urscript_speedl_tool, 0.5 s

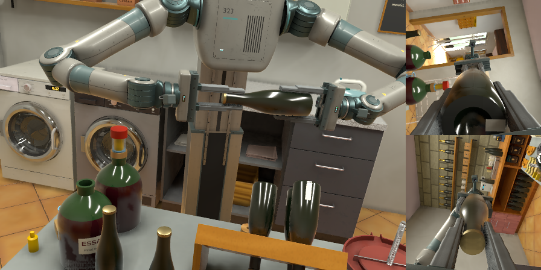R 122 265 953, 99 1 14, -1 100 0, 34. L 244 269 970, -99 -3 -14, 3 -100 0, 69. Base. Camera 744, 3 37 93, 100 -9 0

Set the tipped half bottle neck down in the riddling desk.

speedl(in_tool([-0.001, 0.002, -0.001, 0.00, 0.01, 0.00]), a=5) # right
rq_move(126) # right
speedl(in_tool([-0.001, -0.001, 0.000, 0.00, 0.00, -0.01]), a=5) # left
rq_move(139) # left
set_base([0.000, 0.000, 0.000])
